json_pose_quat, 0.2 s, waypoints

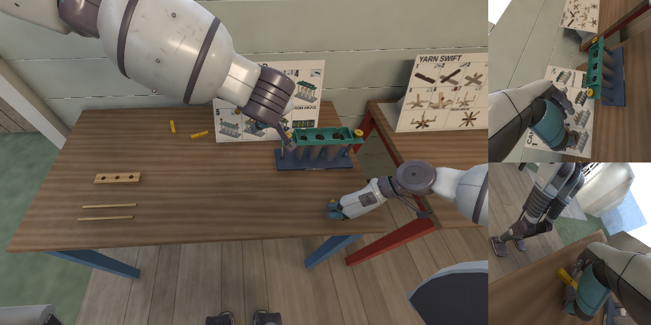R 382 -334 3, 36 14 -92, -37 93 0, 8, tips 25 38 132, 26 79 134, 9 54 92. L 556 -80 243, 33 33 -88, -70 71 0, 36, tips 22 -30 153, 34 -86 154, 9 -86 154. Base. Head -3 55. Camera 104 -4 695, 57 -3 -82, -5 -100 0
{"right": {"position": [0.382, -0.334, 0.003], "rotation": [0.191, -0.182, 0.964, 0.038], "gripper": 0.008, "thumb": [0.025, 0.038, 0.132], "index": [0.026, 0.079, 0.134], "middle": [0.009, 0.054, 0.092]}, "left": {"position": [0.556, -0.080, 0.243], "rotation": [0.224, -0.370, 0.897, 0.093], "gripper": 0.036, "thumb": [0.022, -0.030, 0.153], "index": [0.034, -0.086, 0.154], "middle": [0.009, -0.086, 0.154]}, "base": [0.000, 0.000, 0.000], "head": [-0.053, 0.961]}

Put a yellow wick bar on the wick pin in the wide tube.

{"right": {"position": [0.380, -0.334, 0.002], "rotation": [0.189, -0.175, 0.966, 0.036], "gripper": 0.010, "thumb": [0.025, 0.038, 0.133], "index": [0.026, 0.078, 0.136], "middle": [0.009, 0.054, 0.093]}, "left": {"rotation": [0.218, -0.375, 0.896, 0.093], "gripper": 0.037, "middle": [0.008, -0.086, 0.154]}, "head": [-0.053, 0.960]}
